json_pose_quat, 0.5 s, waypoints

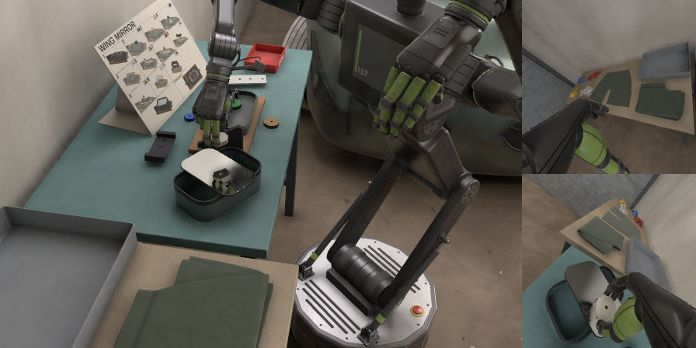R 443 -194 964, -1 0 -100, 79 61 -1, 41, tips 15 18 124, 24 75 126, 6 74 125, -10 43 56, -22 42 51. L 459 382 1353, 0 0 -100, -100 0 0, 96, tips 15 12 123, 21 -106 124, 4 -106 125, -13 -107 122, -28 -104 102. Base. Camera 1039 808 1791, -46 -62 -63, -81 58 1
{"right": {"position": [0.443, -0.194, 0.964], "rotation": [0.006, -0.442, -0.897, 0.003], "gripper": 0.041, "thumb": [0.015, 0.018, 0.124], "index": [0.024, 0.075, 0.126], "middle": [0.006, 0.074, 0.125], "ring": [-0.010, 0.043, 0.056], "little": [-0.022, 0.042, 0.051]}, "left": {"position": [0.459, 0.382, 1.353], "rotation": [0.001, 0.707, -0.707, 0.000], "gripper": 0.096, "thumb": [0.015, 0.012, 0.123], "index": [0.021, -0.106, 0.124], "middle": [0.004, -0.106, 0.125], "ring": [-0.013, -0.107, 0.122], "little": [-0.028, -0.104, 0.102]}, "base": [0.000, 0.000, 0.000]}

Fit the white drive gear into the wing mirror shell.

{"right": {"position": [0.444, -0.194, 0.964], "gripper": 0.026, "thumb": [0.017, 0.044, 0.118], "index": [0.022, 0.062, 0.123], "middle": [0.006, 0.062, 0.122], "ring": [-0.010, 0.044, 0.056]}, "base": [0.000, 0.001, -0.040]}
